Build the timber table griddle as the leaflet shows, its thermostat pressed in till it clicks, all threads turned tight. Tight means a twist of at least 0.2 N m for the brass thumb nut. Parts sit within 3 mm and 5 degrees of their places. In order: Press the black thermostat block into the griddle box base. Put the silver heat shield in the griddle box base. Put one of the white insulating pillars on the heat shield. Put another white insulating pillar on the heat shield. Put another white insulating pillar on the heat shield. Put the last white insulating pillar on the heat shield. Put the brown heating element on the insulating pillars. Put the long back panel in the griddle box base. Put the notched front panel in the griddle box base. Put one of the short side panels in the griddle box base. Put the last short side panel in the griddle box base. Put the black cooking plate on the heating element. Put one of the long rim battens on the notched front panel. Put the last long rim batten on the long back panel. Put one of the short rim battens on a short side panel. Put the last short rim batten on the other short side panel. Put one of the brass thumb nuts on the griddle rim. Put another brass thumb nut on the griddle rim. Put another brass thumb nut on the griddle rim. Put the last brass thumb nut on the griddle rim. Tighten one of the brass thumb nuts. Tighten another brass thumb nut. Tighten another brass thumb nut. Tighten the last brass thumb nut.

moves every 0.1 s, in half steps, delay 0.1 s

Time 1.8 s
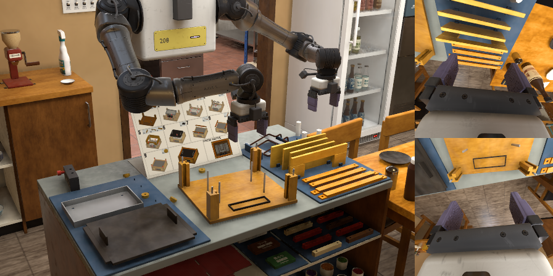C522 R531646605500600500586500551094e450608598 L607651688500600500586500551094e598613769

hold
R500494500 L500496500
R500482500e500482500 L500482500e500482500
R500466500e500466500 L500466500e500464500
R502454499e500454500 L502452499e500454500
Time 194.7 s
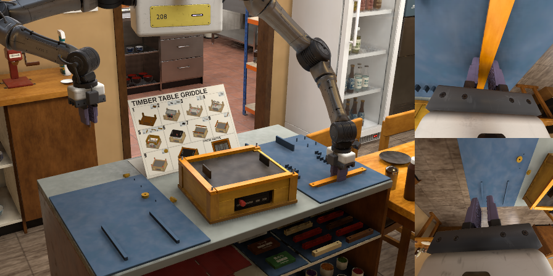C522 R413633601500600500577500563015e341563630 L620710660500600500551500414021e601609718

L500476500
L499470498500504500500
L492474496500508500500
L484472490502518499500
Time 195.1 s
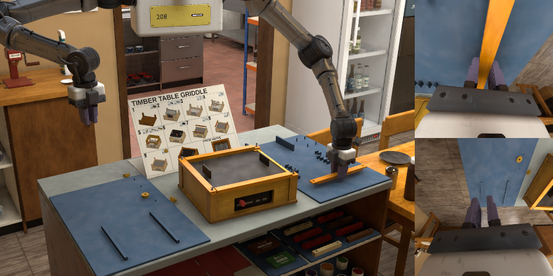C522 R413633601500600500577500563015e341563630 L620706660500600499550499414021e603606719

L479470486502526499500
L474466479500532500500
L472466478501536502500
L470468478501538502500
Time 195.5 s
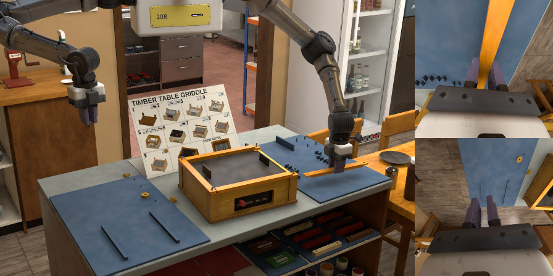C522 R413633601500600500577500563015e341563630 L616700657501600500535500406021e605603720

L472470478500536500500
L470472478500536500500
L470472478500538500500
L470472478500538500500
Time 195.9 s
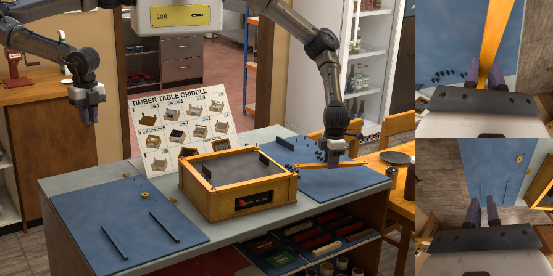C522 R413633601500600500577500563015e341563630 L609693652501600500505500400021e608599719

L470472478500536500500
L470472478501536502500
L472472478501538502500
L472472478500538500500
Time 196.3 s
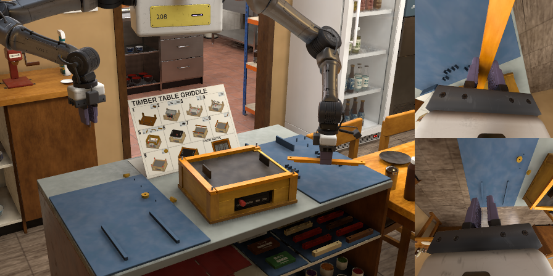C522 R413633601500600500577500563015e341563630 L603687648501600500481500402021e609598717

L470472478500536500500
L468474479500536500500
L470472478500536500500
L470472478500538500500
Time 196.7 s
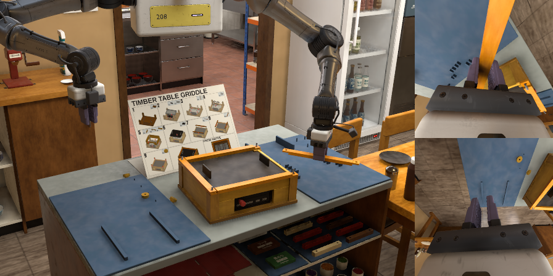C522 R413633601500600500577500563015e341563630 L597681643501600500455500411021e610597714

L472472478500538500500
L472474478501536502500
L470476478501536502500
L470476478500538500500
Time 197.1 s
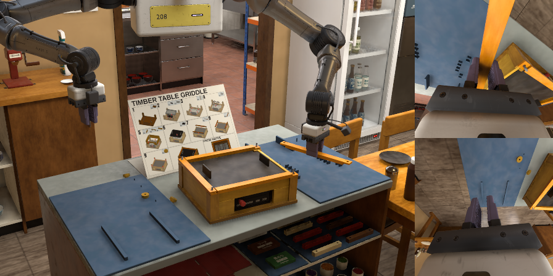C522 R413633601500600500577500563015e341563630 L591676639500600500432500427021e611596710

L470478478500536500500
L472482479500534500500
L475488481500530500500
L481496487500522500500
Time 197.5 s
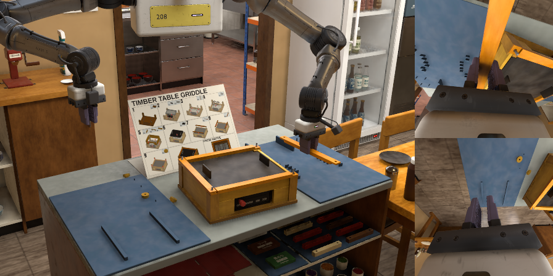C522 R413633601500600500577500563015e341563630 L584671634500600500415500448021e611596706

L489504493500514500500
L495506497
hold
hold
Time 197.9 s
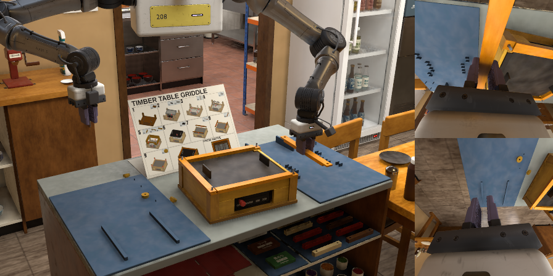C522 R413633601500600500577500563015e341563630 L582671632500600500409500458021e610597704

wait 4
L501500502
hold
hold
hold
L486500509
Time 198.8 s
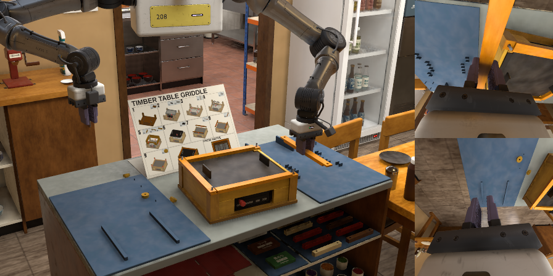C522 R413633601500600500577500563015e341563630 L582671632500600500409500458021e610597704

L471500520500502500500
L454502534
L445502539
L440504542
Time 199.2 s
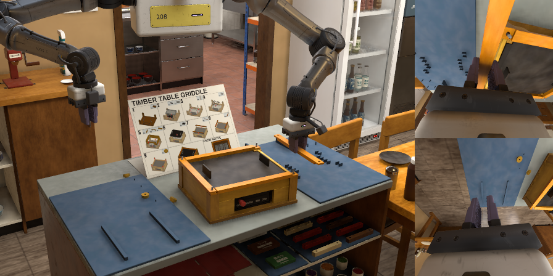C522 R413633601500600500577500563015e341563630 L575671637501600500409500458021e609598706

L440504542501500502500
L445508539
L454512532
L468518523
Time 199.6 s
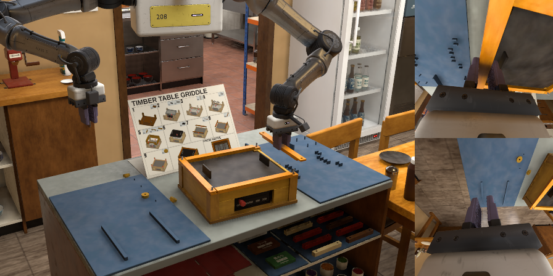C522 R413633601500600500577500563015e341563630 L563673646500600500409500458021e608600709

L480522515
L492528507
L496530501
L500526500
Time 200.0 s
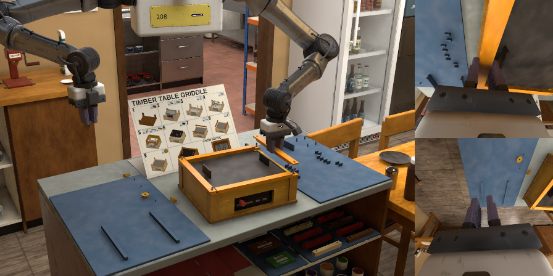C522 R413633601500600500577500563015e341563630 L559678648500600500409500458021e605604710

L500522500
L500518500
L500516500
hold
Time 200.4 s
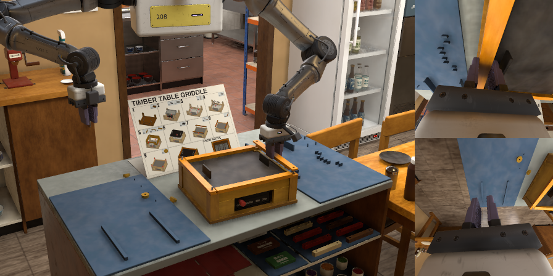C522 R413633601500600500577500563015e341563630 L559683648500600500409500458021e604606710

hold
L502500499
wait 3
L502504499
L503508501
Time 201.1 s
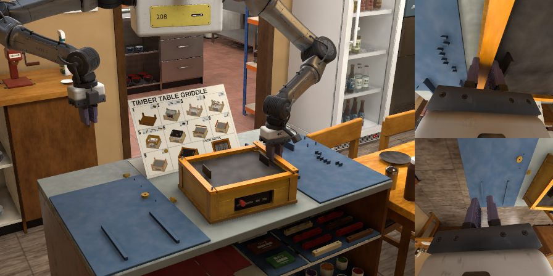C522 R413633601500600500577500563015e341563630 L559683648500600500409500458021e603606710

L503510501
L501510502
L501510502
L503508501
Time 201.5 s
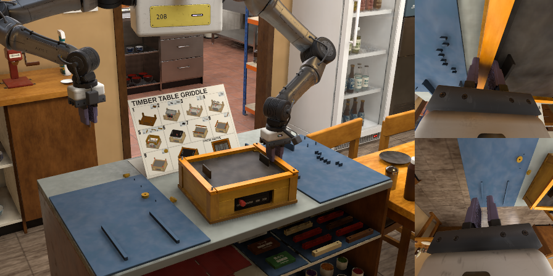C522 R413633601500600500577500563015e341563630 L559685648500600500409500458021e603607710

hold
hold
hold
L503502501500502500510
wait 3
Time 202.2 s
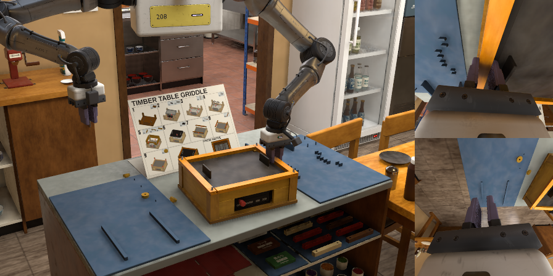C522 R413633601500600500577500563015e341563630 L559686648499600500409499458021e603607710

hold
hold
L497492499
L499480498
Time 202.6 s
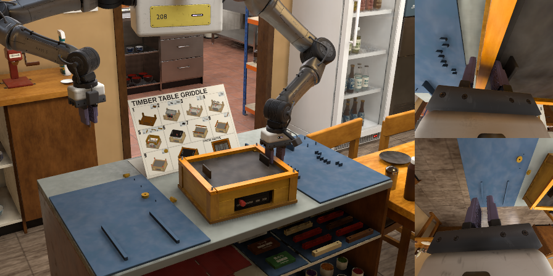C522 R413633601500600500577500563015e341563630 L559687649499600500409499459031e603607710

L500468500
L498462501500498500500
L489456506499492498500
L474450510500486500500
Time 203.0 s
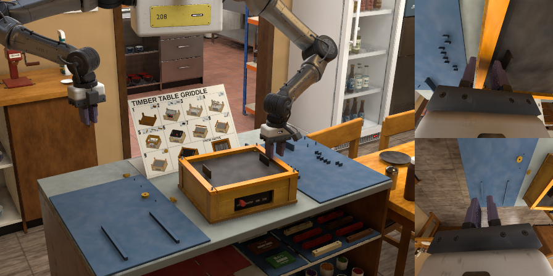C522 R413633601500600500577500563015e341563630 L559681649499600500409499458031e605605710

L456452520500478500513e494508513
L440464528502470499500e480524515
L427480534502464499500
L424494533500462500500
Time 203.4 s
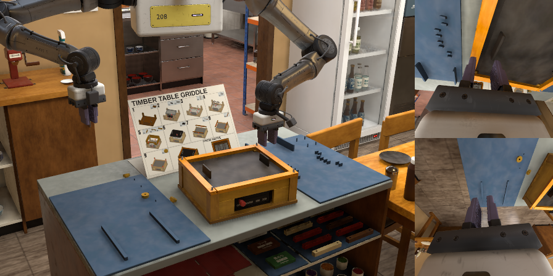C522 R414633601500600500577500563015e341563630 L551671653500600500417500445034e603606712

L425504535500460500500
L425510535500460500500
L423512535500462500500
L425516535500462500500
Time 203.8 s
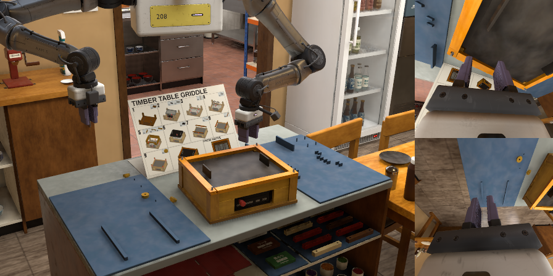C522 R413633601500600500577500563015e341562630 L533671661500600500439500421044e591618717

L423518535500462500500
L423522535500462500500
L425526535500462500500
L425532535500460500500
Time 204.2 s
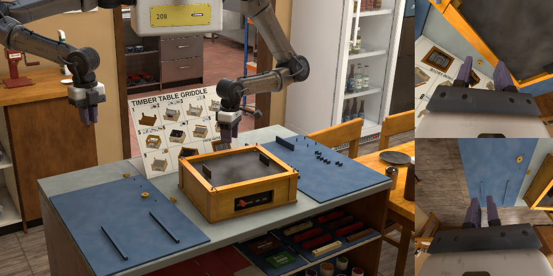C522 R413633601500600500577500563015e341562630 L519675667500600500460500408044e580625721

L425544535500462500500
L427558534500462500500
L438574530500468500500
L451586524501476502500
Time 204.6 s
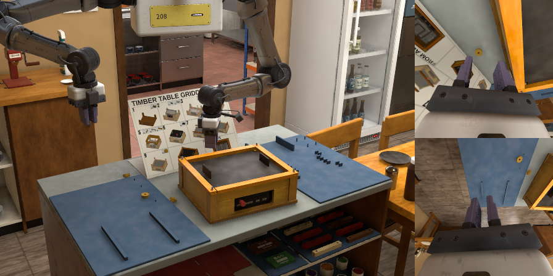C522 R413633601500600500577500563015e341562630 L503684674501600500488500401044e564632728

L469580514500484500500
L487558504500492500500
L496534501
L503514501
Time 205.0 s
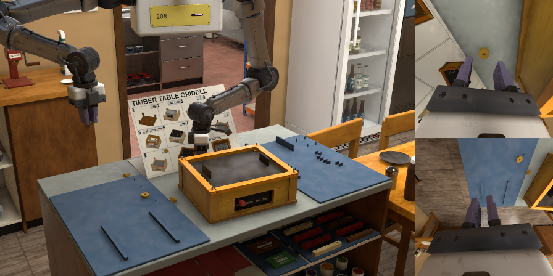C522 R413633601500600500577500563015e341562630 L495700678501600501501501400044e555634730

hold
L500500500
hold
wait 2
L500510500
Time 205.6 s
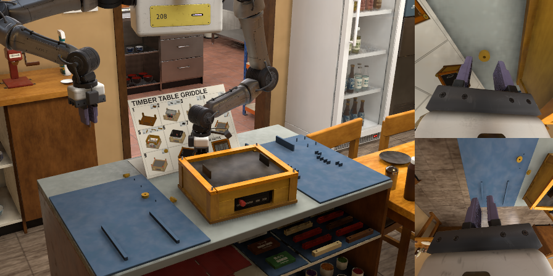C522 R413633601500600500577500563015e341562630 L495702678500600501501501400044e554634730

L499522498
L499534498498500501500
L499540498
L500536500
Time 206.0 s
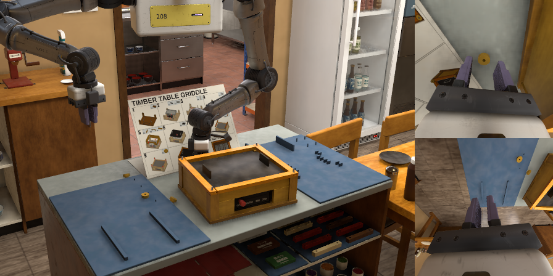C522 R413633601500600500577500563015e341562630 L495706678500600500501500400044e554635729

L500524500
L502512499
hold
hold
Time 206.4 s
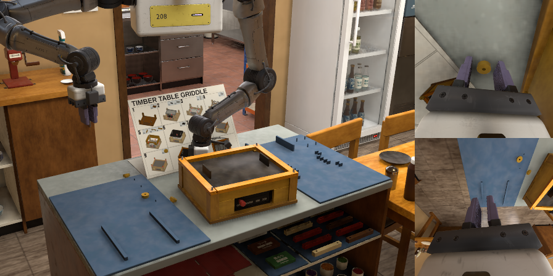C522 R413633601500600500577500563015e341562630 L495712678500600500501500400044e552635728

L500500500500500500460
L500500500500500500460
L500500500500500500460
hold
L500500500500500500460
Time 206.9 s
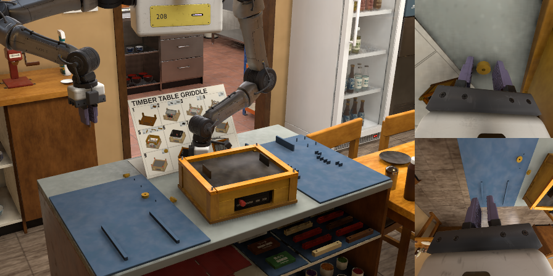C522 R413633601500600500577500563015e341562630 L496712678500600500501500400035e552635728

hold
hold
hold
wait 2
L500488500
